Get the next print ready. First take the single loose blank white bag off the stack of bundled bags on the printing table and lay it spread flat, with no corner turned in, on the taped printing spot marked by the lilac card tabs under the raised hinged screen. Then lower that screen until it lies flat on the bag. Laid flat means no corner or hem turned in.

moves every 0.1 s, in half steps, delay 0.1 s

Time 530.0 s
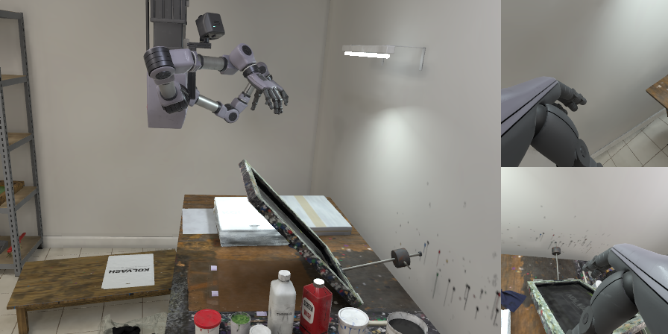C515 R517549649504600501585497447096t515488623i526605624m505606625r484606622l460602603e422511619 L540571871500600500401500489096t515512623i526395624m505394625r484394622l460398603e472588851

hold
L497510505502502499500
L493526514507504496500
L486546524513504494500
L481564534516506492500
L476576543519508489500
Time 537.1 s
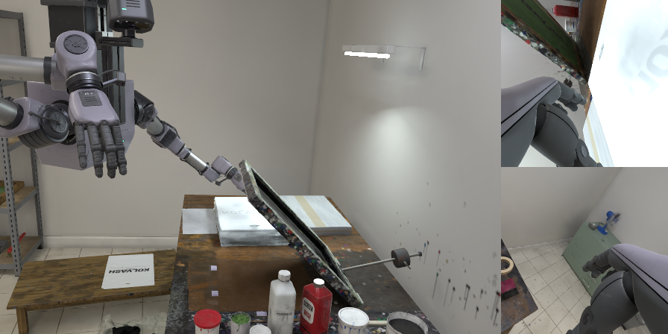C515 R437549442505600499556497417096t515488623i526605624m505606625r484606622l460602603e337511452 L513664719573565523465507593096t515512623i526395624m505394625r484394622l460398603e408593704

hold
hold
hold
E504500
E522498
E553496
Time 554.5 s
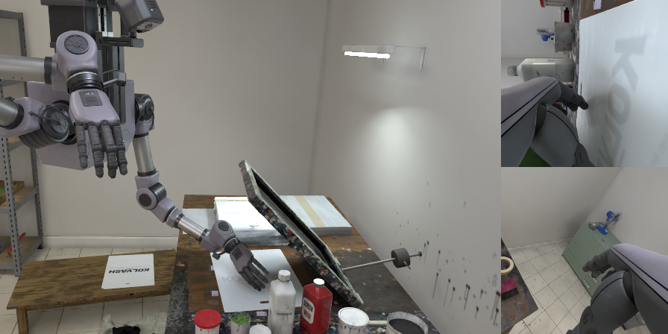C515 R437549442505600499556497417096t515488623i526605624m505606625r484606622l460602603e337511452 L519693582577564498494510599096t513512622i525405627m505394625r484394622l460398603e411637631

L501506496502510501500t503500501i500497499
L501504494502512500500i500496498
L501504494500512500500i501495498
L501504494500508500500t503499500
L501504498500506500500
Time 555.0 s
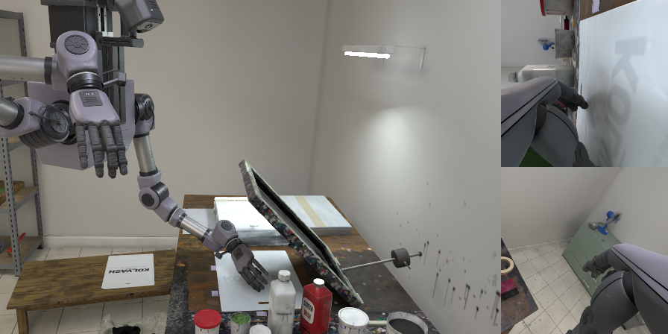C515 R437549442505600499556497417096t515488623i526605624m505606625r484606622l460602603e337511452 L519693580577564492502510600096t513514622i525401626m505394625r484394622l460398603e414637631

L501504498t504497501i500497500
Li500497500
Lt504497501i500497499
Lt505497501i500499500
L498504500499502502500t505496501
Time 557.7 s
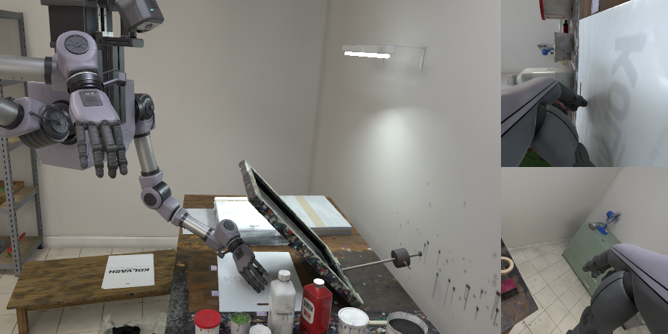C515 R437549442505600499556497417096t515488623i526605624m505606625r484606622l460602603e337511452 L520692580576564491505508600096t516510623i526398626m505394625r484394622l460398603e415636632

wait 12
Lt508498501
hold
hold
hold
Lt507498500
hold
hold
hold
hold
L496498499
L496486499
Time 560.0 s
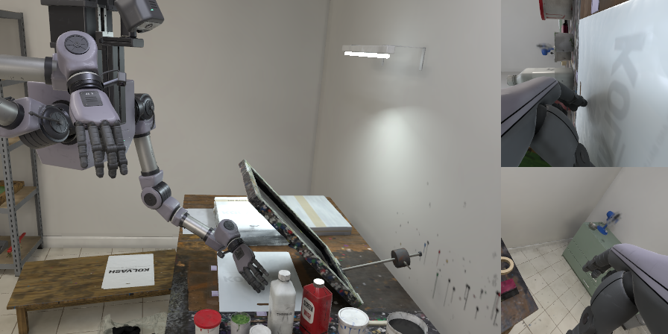C515 R437549442505600499556497417096t515488623i526605624m505606625r484606622l460602603e337511452 L520692580576564491505508600096t516510622i526398626m505394625r484394622l460398603e415636632

L496468501
L501452506t501500501
L509452529t495503501
L515460556499502502500t493500501i500499500m500504500r500504500l501502501
L516464585499504506500m500503500r500503500
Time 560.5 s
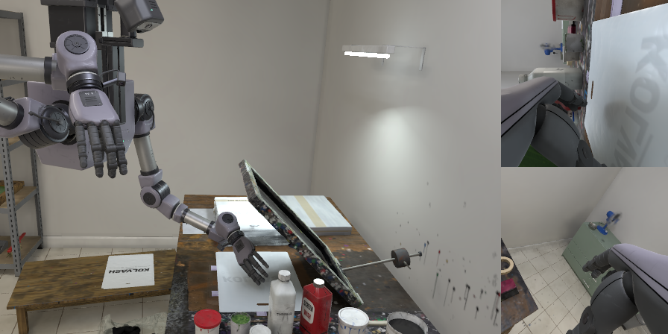C515 R437549442505600499556497417096t515488623i526605624m505606625r484606622l460602603e337511452 L520684583576565490504510599096t519511623i526398626m505394625r484394622l460398603e415636639

L513462600502506508500t497495501m500501500r500501500l500501500
L504468606505506511500i500503500m500503500r500502500l500501501
L495472608507506513500t500493501i500502500m500502500r501506500l501503502
L489476609510504514500t500478502i499509502m500507500l501504502
L486480606512504516500t500498500i500501500m500502500r500501500l500499500
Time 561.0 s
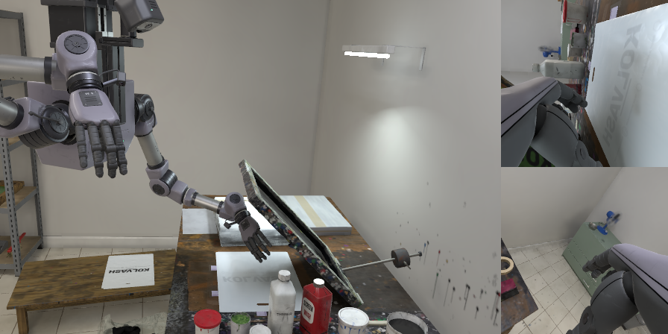C515 R437549442505600499556497417096t515488623i526605624m505606625r484606622l460602603e337511452 L521675610569572489509507599089t515504625i525400626m505399625r485401622l461402605e418629663

L484482607514504517500t500501499i500503499m500504500r500502500l500499500
L484482608515504519500t500505499m500505500r500505500l500502501
L487480610517502521500t500500499i500502499r500505500l502507503
L490476607517500521500t500497500i500505500m500505500r500505500l502508503
L498470603517498519500t500497500i499506500m500505500r500505500l501504502
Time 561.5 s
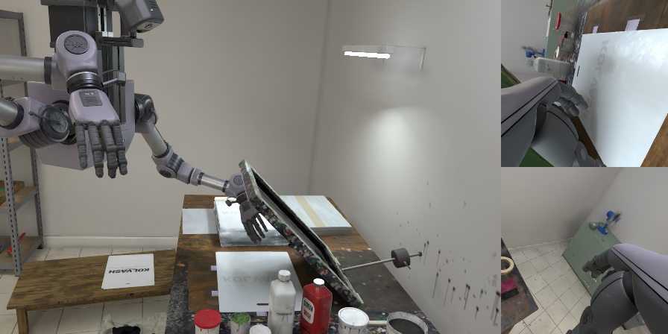C515 R437549442505600499556497417096t515488623i526605624m505606625r484606622l460602603e337511452 L517670638556583497511495599078t515499625i525405625m505406625r485406622l462408608e421615684

L503464600515496519500t500496500i499506500m500505500r500505500l501503501
L511454600514492517500i499506500m500505500r500505500l500502500
L520444594512490516500t500497500i499506500m500505500r500505500l501504500
L528436584507488513500t500496500i499506500m500505500r500505500l501504500
L536426574505484511500m500505500r500504500
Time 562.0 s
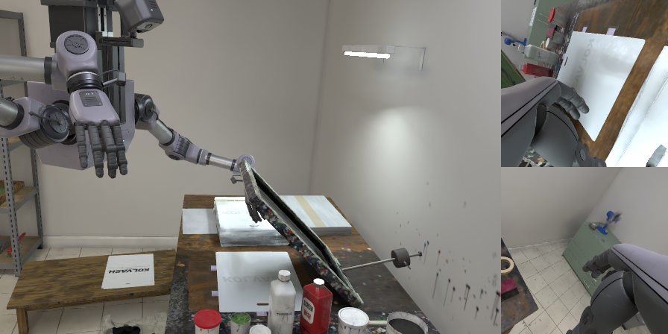C515 R437549442505600499556497417096t515488623i526605624m505606625r484606622l460602603e337511452 L518659664542590510507485599065t515494625i524415625m505414625r486414622l464415610e428599695

L541420560500482508500t500497500m500503500r500503500
L544414545497482505500t500496500i500503500
L548406528491482504500t500488500i500506500m500503500
L549402507486482503500t499500500i500499500m500501500
L547408474482486504500t500501500m500499500
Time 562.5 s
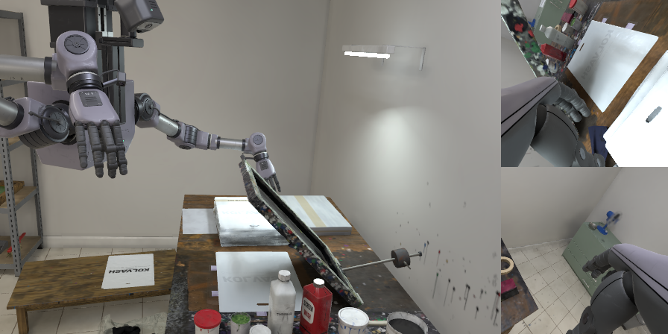C515 R437549442505600499556497417096t515488623i526605624m505606625r484606622l460602603e337511452 L529637676535593513493489599050t515485625i523422625m505419625r486417622l464417610e437590696

L539418450482490504500m500499500
L530434425485494506500m500499500
L522446409487498505500
L510464395491502504500
L499476393495504505500
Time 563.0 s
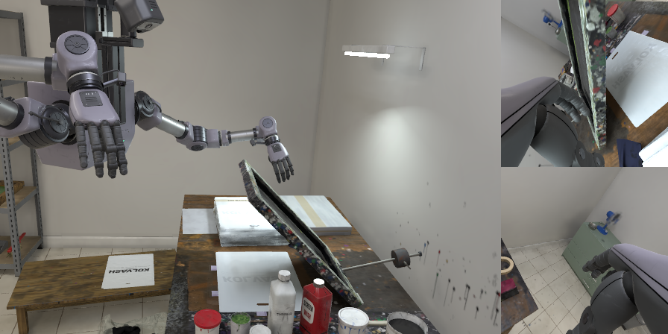C515 R437549442504600499556497417096t515488623i526605624m505606625r484606622l460602603e337511452 L537619659530595502487502599056t515488625i524418625m505418625r486417622l464417610e449593686

L493488407
L490496422499502504500
L491500443500502502500
L493500463
L495500481500502500500
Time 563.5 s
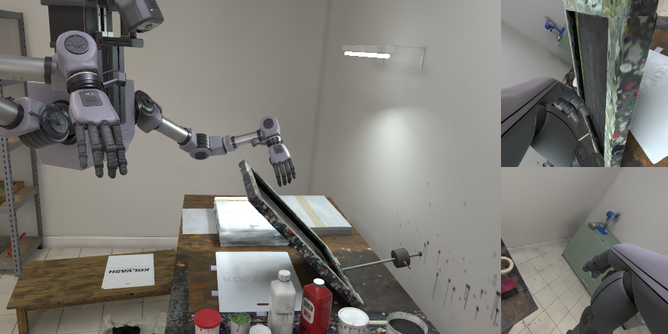C515 R437549442504600499556497417096t515488623i526605624m505606625r484606622l460602603e337511452 L535616638527596501489502599056t515488625i524418625m505418625r486417622l464417610e452598678

hold
hold
L500500500
L496502499
L481512496
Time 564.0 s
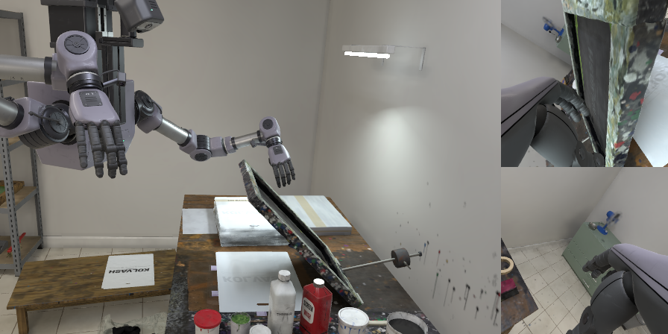C515 R437549442505600499556497417096t515488623i526605624m505606625r484606622l460602603e337511452 L535616637527596500490503599056t515488625i524418625m505418625r486417622l464417610e452599678

L464524494502498500500
L455534492
L459534493
L472526496
L485516499
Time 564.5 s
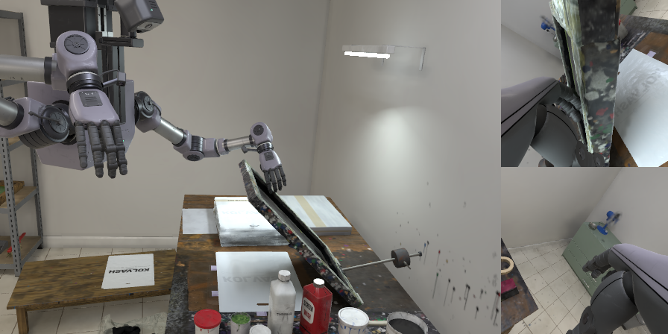C515 R437549442504600499556497417096t515488623i526605624m505606625r484606622l460602603e337511452 L525624635527596502489502599056t515488625i524418625m505418625r486417622l464417610e443601684

hold
L498502500
hold
Lt500497500i500504500m500504500r500503500l501503500
Lt500494500i499507500m500507500r501507500l501506500
Lt500491500i499510500m500510500r501510500l502509500
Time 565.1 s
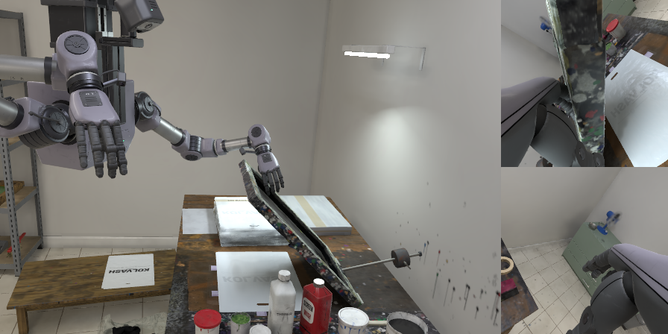C515 R437549442505600499556497417096t515488623i526605624m505606625r484606622l460602603e337511452 L525624635527596501489502599050t515486625i523421625m505421625r486420622l465420610e442601685

Lt500489500i499511500m500511500r501511500l502510500
Lt500489500i499511500m500511500r501511500l502510500
Lt500489500i500499500m500499500r501511500l502510500
L500500502500500500500t500490499m500498499r500505500
Lt501489497i499508498m500506498r500502500
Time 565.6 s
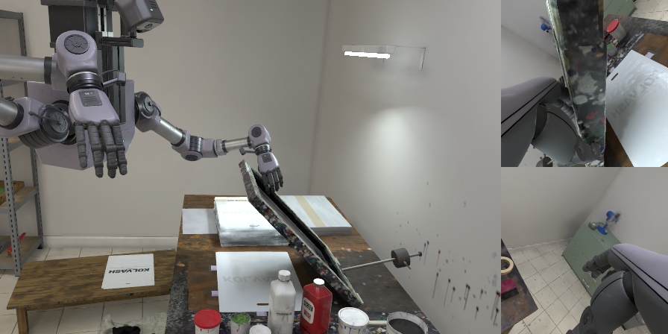C515 R437549442504600499556497417096t515488623i526605624m505606625r484606622l460602603e337511452 L525624635527596501489502599031t515474625i523428626m505428626r488436622l468434610e442601685

Lt503475490i498521495m500514496
Lt505462480i498530490m500519494
L494506499500500498500t505459479
L484514500501500494500i498528490m500517494r500502500l500501500
L467532498502500489500t506459479
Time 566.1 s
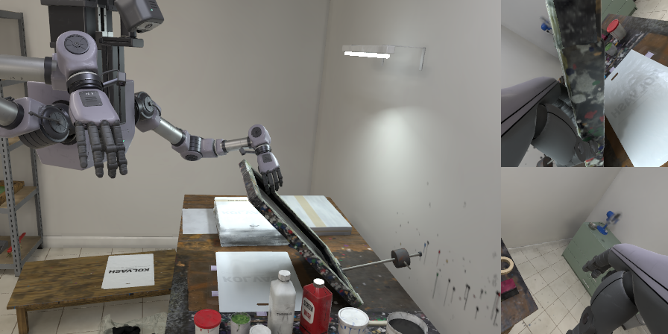C515 R437549442505600499556497417096t515488623i526605624m505606625r484606622l460602603e337511452 L525625635529596501489503599027t514471624i523430625m505429625r488436622l468436610e440601687

L450550495501500487500t507459479
L437566494500500484500
L431578494501500477500
L431586494500500475500
L435590495500500475500
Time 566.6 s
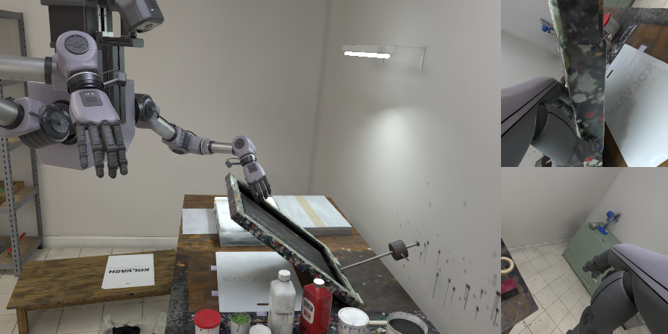C515 R437549442505600499556497417096t515488623i526605624m505606625r484606622l460602603e337511452 L512639634544590502488504599027t514471624i523430625m505429626r488438622l469437610e422596699

L441592493502500475500
L443598495502500475500
L450600495500500475500
L456602496501500477500
L462598497503500477500
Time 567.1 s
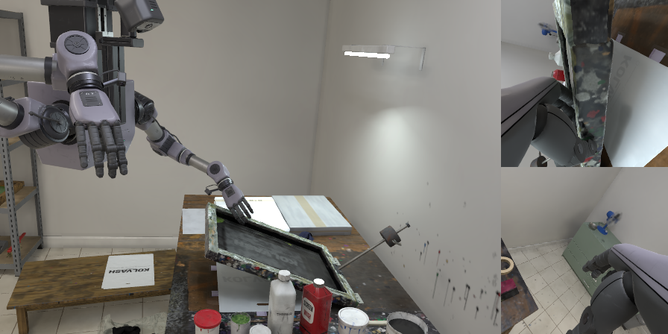C515 R437549442505600499556497417096t515488623i526605624m505606625r484606622l460602603e337511452 L499662632563578503488506599027t514471624i523430626m505429626r488438622l469437610e401607695

L469594497501500479500
L477580497502498481500
L483562498501498485500
L487546499502500489500t509459479m500518494
L492536500501500494500
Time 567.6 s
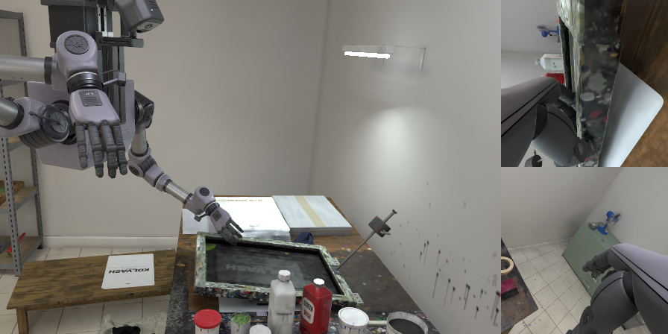C515 R437549442505600499556497417096t515488623i526605624m505606625r484606622l460602603e337511452 L494682632576565504489507599027t513471624i523430626m505429626r488438622l469437610e386623676

L494528499501500494500
L494522499
L494516501499500496500
L494514501
L496512501500498498500
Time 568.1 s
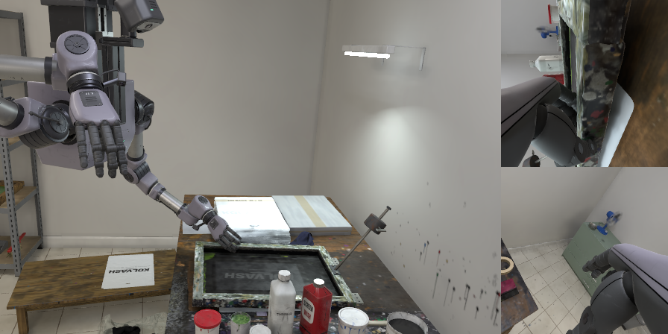C515 R437549442505600499556497417096t515488623i526605624m505606625r484606622l460602603e337511452 L493687632579561504489507599027t514471624i523430626m505429626r488438622l469437610e384626670

L496508501
L496508501
L496508501
L496506501500500500500
hold
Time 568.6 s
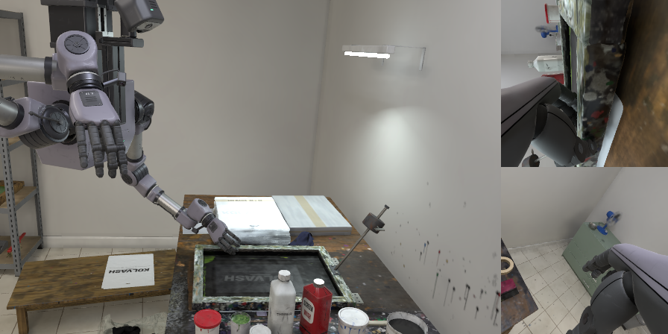C515 R437549442505600499556497417096t515488623i526605624m505606625r484606622l460602603e337511452 L493690632580560505489507599027t514471624i523430626m505429626r488438622l469437610e384627668

hold
L498500500500500500500t510459479
hold
hold
hold
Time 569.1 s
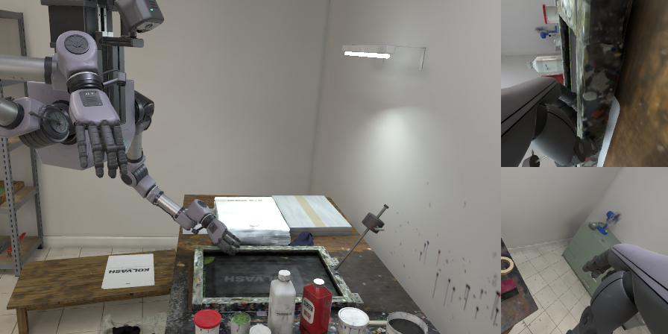C515 R437549442505600499556497417096t515488623i526605624m505606625r484606622l460602603e337511452 L493690632580560505489506599027t514471624i523430626m505429626r488438622l469437610e384627668

L498500500500500500500
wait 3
Lt509460480i498527490m500517494
Lt505480494i499514497m500508498
Lt500501500i500500501m500501500
Li500499500m500499500r500499500l500499500
hold
Lt500500499i500499499m500499500r500498500l500498500
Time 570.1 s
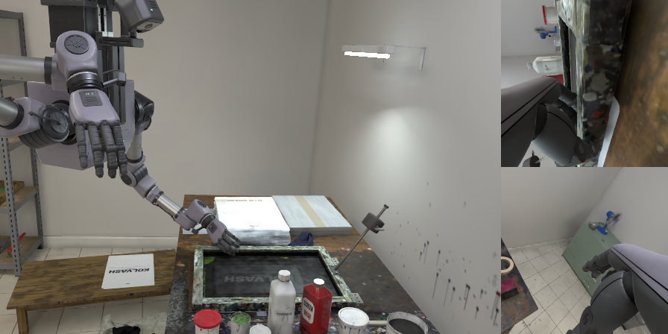C515 R437549442505600499556497417096t515488623i526605624m505606625r484606622l460602603e337511452 L493690631580559505489506599031t514474624i523428626m505427626r488438622l469437610e384627668

Lt500501500m500499500r500498500l499498500
Lt501505500i500496500m500495500r499494500l499494500
Lt501510500i501492499m500492499r499489500l498490500
Lt501508500i501494499m500494499r499489500l498490500
Li500498499m500498499r499492500l498493500
